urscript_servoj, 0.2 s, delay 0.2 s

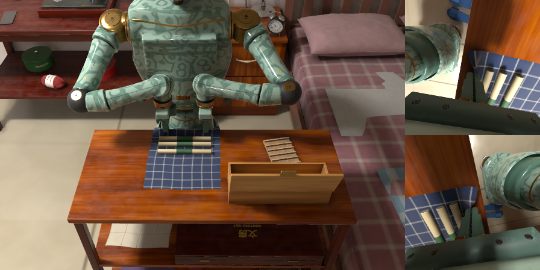R joints 72 24 -88 131 -160 124 152, 306 -60 32, 0 0 -100, -100 2 0, 2. L joints 78 32 -94 135 -154 114 156, 308 96 31, 1 1 -100, 100 -1 1, 2. Torso joints 253. Base. Camera 1443 115 1090, -72 -2 -69, -2 100 -1
servoj([1.2522, 0.4274, -1.5350, 2.2854, -2.7964, 2.1571, 2.6521]) # right
rq_move(251) # right
servoj([1.3630, 0.5537, -1.6417, 2.3622, -2.6847, 1.9917, 2.7173]) # left
rq_move(251) # left
set_torso([0.253])
set_base([0.000, 0.000, 0.0000])

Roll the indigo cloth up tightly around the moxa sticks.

servoj([1.3345, 0.4372, -1.4470, 2.1352, -2.6737, 2.1375, 2.5010]) # right
rq_move(255) # right
servoj([1.4410, 0.5635, -1.5520, 2.2076, -2.5461, 1.9753, 2.5516]) # left
rq_move(255) # left
